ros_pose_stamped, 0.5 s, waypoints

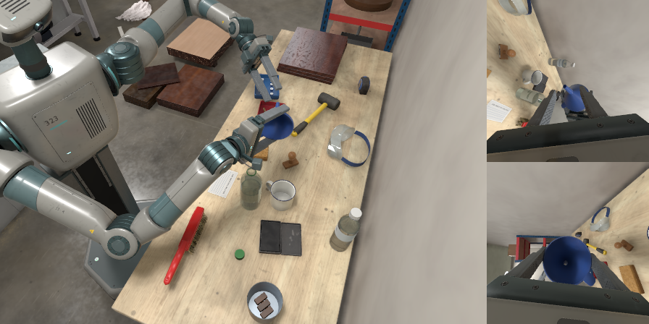R 583 388 346, 9 97 -23, -10 -22 -97, 108. L 490 485 357, 83 -41 -38, 45 8 89, 60. Camera 929 -222 1056, -38 48 -79, 78 62 0
right_pose: {position: {x: 0.5825, y: 0.3877, z: 0.3460}, orientation: {x: -0.782, y: 0.069, z: -0.005, w: 0.619}}
right_gripper: {position: 0.1079}
left_pose: {position: {x: 0.4902, y: 0.4851, z: 0.3567}, orientation: {x: 0.638, y: 0.533, z: 0.225, w: 0.508}}
left_gripper: {position: 0.0597}

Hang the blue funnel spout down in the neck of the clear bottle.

right_pose: {position: {x: 0.5787, y: 0.3461, z: 0.3389}, orientation: {x: -0.875, y: -0.107, z: -0.192, w: 0.431}}
right_gripper: {position: 0.1054}
left_pose: {position: {x: 0.4754, y: 0.4436, z: 0.3262}, orientation: {x: 0.816, y: 0.218, z: 0.342, w: 0.411}}
